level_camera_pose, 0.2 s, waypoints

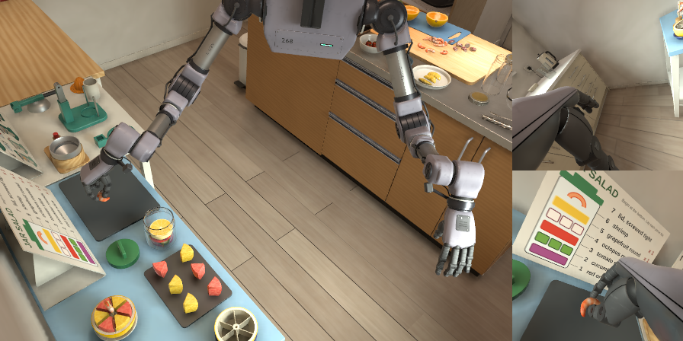R -445 1040 903, -2 100 -2, -92 -3 -39, 2, tips 14 33 124, 21 57 126, 5 44 65, -12 41 57, -27 39 53. L 533 969 670, 0 100 0, 15 0 99, 96, tips 15 12 123, 26 -105 124, 5 -106 125, -16 -106 122, -40 -102 103. Base. Camera 1144, 3 71 70, 100 -4 0
R389760476498600498408497461002t500500500i500500500m500500500r500500500l500500500 L633742417500600500515500599096t500500500i500500500m500500500r500500500l500500500 B500500500

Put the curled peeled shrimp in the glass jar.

R400755471497600499408497460000t501509498i499491497m500501498l500500499 L633742418
